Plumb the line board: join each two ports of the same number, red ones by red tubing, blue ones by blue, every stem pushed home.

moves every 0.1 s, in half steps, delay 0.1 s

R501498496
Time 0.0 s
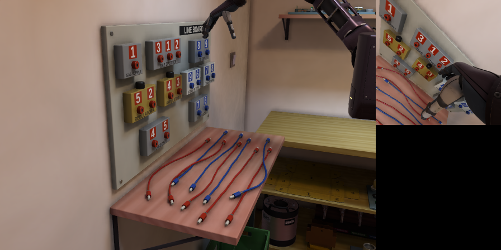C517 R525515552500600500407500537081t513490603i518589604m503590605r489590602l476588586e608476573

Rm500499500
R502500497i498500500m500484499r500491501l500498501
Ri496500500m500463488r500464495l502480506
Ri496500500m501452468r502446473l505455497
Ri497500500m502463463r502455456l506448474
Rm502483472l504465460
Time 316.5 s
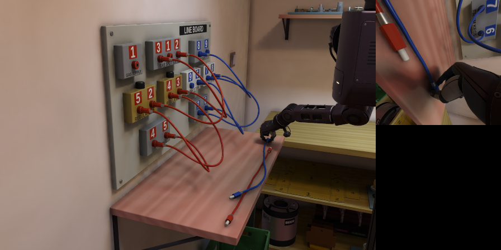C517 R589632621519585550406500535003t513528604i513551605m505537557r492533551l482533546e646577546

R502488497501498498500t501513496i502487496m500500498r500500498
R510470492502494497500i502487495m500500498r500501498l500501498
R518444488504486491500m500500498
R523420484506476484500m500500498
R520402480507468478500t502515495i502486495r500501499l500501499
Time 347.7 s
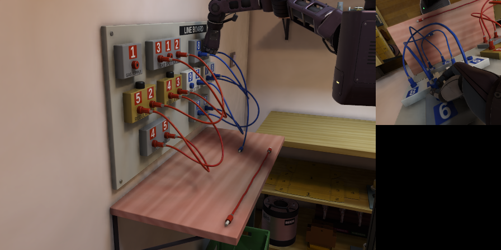C517 R526536634491559580490579440002t516530604i514551606m506538553r491536547l482535542e584487578

R502500497519502529500t500501500i500499500
R503500495514500526500t500498500i500502500
Rt500497500i499503500
R507500493
R515500488
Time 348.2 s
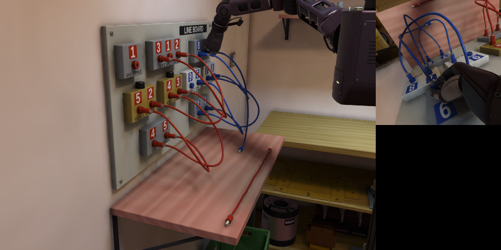C517 R526536634483550585478582447005t515528604i514554606m506538553r491536547l482535542e594485581

R525502483t500499500i500500499m500500501r500500501l500500501
R530500484t500499500m500499503l500499502
R522500488
Rt499499500i499500500m500499504r500500503l501498502
Rt498499500m500500505r500498505l501499503
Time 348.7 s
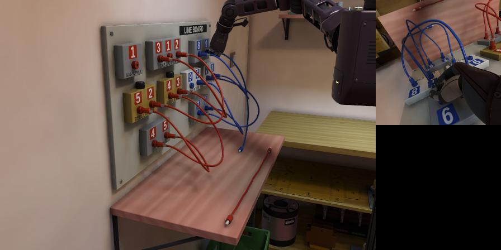C517 R531536631483550585477582447007t515526604i514555605m506537555r492536548l481534544e601484583

Rm500500503r500499504l501498503
Rr500500503l500500504
Ri500499500m500500502r500500502l500500503
hold
R504498498r500500501
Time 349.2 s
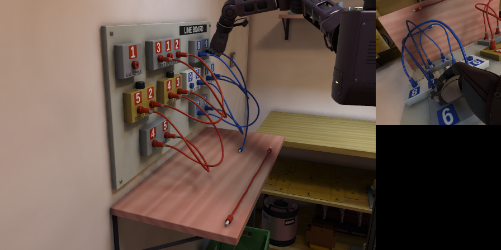C517 R531537631484550585478582447008t513525604i513555606m506536559r492535553l482533549e601484583

Rm500500502r500500501l500500501
R501498498t499499501
hold
Rr500499501
Rt500505500i500494500
R501500496t500506500
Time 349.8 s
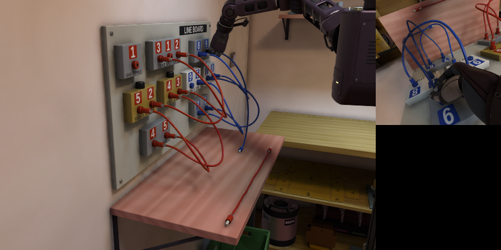C517 R531536631484550585478582447008t513524605i513554606m506536562r492534555l482533550e601484583

Rt500506500i500494500
Rt500506500i501494500
Rt500506500i501494500
Rt500506500i501493499
Rt500508499i501492498
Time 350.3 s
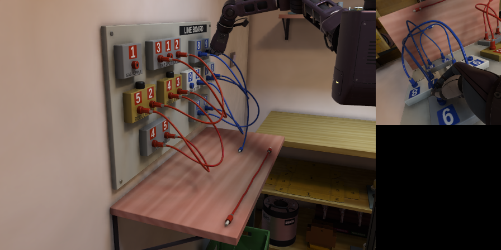C517 R531537631484550585478582447000t513531606i514547606m506536562r492534555l482533550e601484583

Rt500510499i501496499
Rt500511497i501490497
Rt502520492i504479492m500500498r500500498l501500498
Rt503530486i506468484m500500497
Rt503533484i507467482r500500497
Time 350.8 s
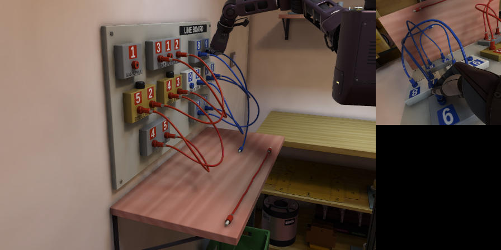C517 R531536631483550585478582447000t513533606i513546606m506536561r492534555l482533549e601484583

Rm500500497l501500498
Rm500500497r500500498
Rr500500498l500500498
R498500499m500500497r500500498l500500498
R492500502r500500498
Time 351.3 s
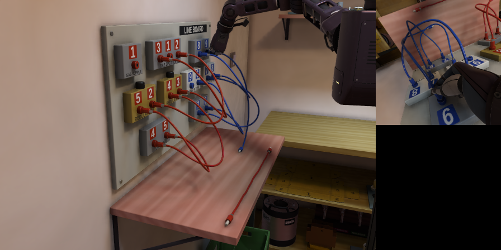C517 R531536631484550585478582447000t513533606i513547606m506536557r492534551l483533546e601484583

R482504505m500500497r500500498l500500498
R473504508r500500498
R465504510m500501498r500501498l500501498
R463506512
hold
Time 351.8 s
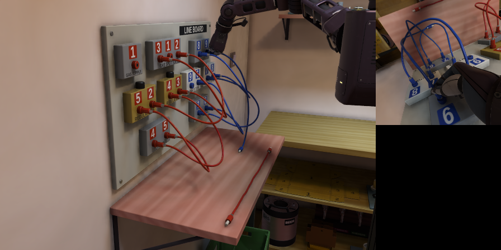C517 R530536632485551585477582447000t514534606i514547606m506537554r492534548l482533544e597485582

Rm500501499r500501499l500501499
hold
hold
R465506510r499501499
R460504510
hold
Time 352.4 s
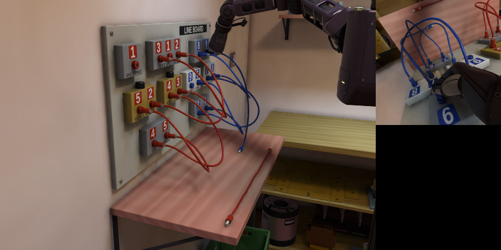C517 R530537632485551585478582447000t514534606i515547606m506538552r492535547l482535543e594485581

Rr500501500
hold
hold
hold
hold
R480504508
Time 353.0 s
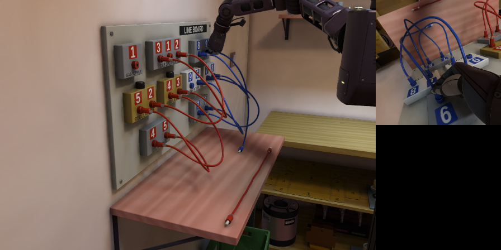C517 R528536632485551585477582447000t514534606i514547606m506538552r492536547l482535543e593485581

R492502504
R500500500
R507498497
R505498496
hold
